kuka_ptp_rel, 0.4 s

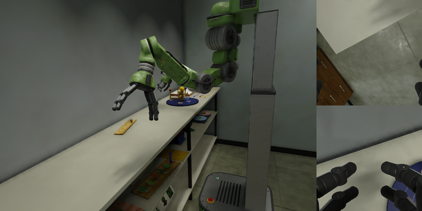R joints 3 -1 45 75 142 100 -107, 650 -263 150, 58 -16 -80, -31 -95 -3, 31, tips 19 -24 147, 18 23 147, -18 23 147, -18 -23 147. L joints 60 -7 74 63 122 128 125, 293 675 246, 4 49 -87, -54 -72 -44, 126, tips 18 74 147, 18 -74 147, -18 -74 147, -18 74 147. Torso joints 693. Base. Camera -82 1216 437, 45 -86 -25, -89 -45 -7

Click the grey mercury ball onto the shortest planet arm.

R: PTP_REL {A1 -9.67, A2 -0.81, A3 -1.79, A4 1.05, A5 0.66, A6 -3.91, A7 4.26}
R: GRIP(31.1)
L: PTP_REL {A1 -0.05, A2 -0.01, A3 0.01, A4 0.00, A5 -0.05, A6 0.01, A7 0.02}
